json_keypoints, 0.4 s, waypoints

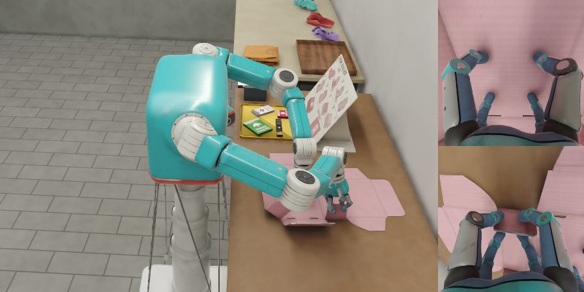R 520 -154 61, 22 1 -98, -72 68 -15, 31, tips 0 -22 123, 23 0 123, 0 22 123, -22 0 123. L 398 -47 15, -1 -1 -100, 68 73 -1, 84, tips 0 49 123, 49 0 123, 0 -49 123, -49 0 123. Base. Camera 91 -1432 1174, 1 83 -56, 100 1 2
{"right": {"points": [493.9, -154.2, 178.5, 538.0, -170.9, 65.3, 501.4, -136.2, 57.4], "thumb": [0.0, -22.5, 123.3], "index": [22.5, 0.0, 123.3], "middle": [0.0, 22.0, 123.1], "ring": [-22.1, 0.0, 123.2]}, "left": {"points": [399.0, -45.6, 134.8, 433.5, -8.5, 14.2, 362.7, -84.8, 15.4], "thumb": [0.0, 48.9, 123.0], "index": [49.2, 0.0, 122.9], "middle": [0.0, -48.7, 123.1], "ring": [-49.2, 0.0, 122.9]}, "base": [0.0, 0.0, 0.000]}

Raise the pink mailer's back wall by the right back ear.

{"right": {"points": [496.7, -154.9, 177.5, 535.5, -168.2, 62.9, 506.0, -140.3, 57.0], "thumb": [0.0, -17.5, 123.3], "index": [17.5, 0.0, 123.3], "middle": [0.0, 17.0, 123.1], "ring": [-17.1, 0.0, 123.2]}, "left": {"points": [397.8, -44.3, 119.6, 432.1, -8.9, -1.3, 361.6, -84.3, 0.6], "thumb": [0.0, 48.4, 123.1], "index": [36.4, 0.0, 124.8], "middle": [0.0, -49.0, 123.4], "ring": [-47.9, 0.0, 124.0]}}
